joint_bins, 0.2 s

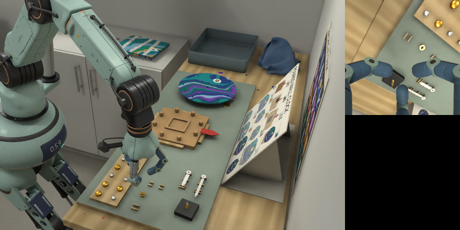R joints 22 29 82 3 61 -119, 510 -209 158, 0 0 -100, -9 100 0, 31, tips 0 -24 133, 20 11 132, -20 11 132. Torso joints 265. Base. Camera 815 -820 836, -28 77 -58, 94 35 2

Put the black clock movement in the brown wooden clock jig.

124 136 119 129 127 129 55 128 128 128 128 128 128 128 128 128 128 128 128 128
